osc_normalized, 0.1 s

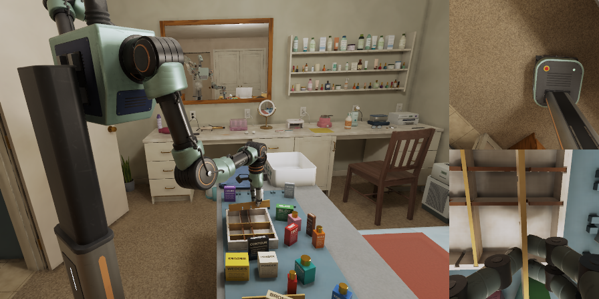R 447 -305 109, 8 0 -100, 72 69 6, 0, tips 0 -7 144, 12 7 146, -12 7 146. L 374 323 542, 0 0 -100, 0 -100 0, 126, tips 0 75 145, 12 -74 147, -12 -74 147. Base. Camera -336 -771 633, 74 60 -30, 62 -78 -3

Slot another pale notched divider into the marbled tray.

[-0.001, 0.017, -0.024, 0.000, -0.002, -0.019, 1.00, 0.000, 0.000, 0.000, 0.000, 0.000, 0.000, 0.000, 0.000, 0.000, 0.000, 0.000, 0.000, 0.000, 0.000, 0.000, -1.00, 0.000, 0.000, 0.000, 0.000, 0.000, 0.000, 0.000, 0.000, 0.000, 0.000, 0.000, 0.000]
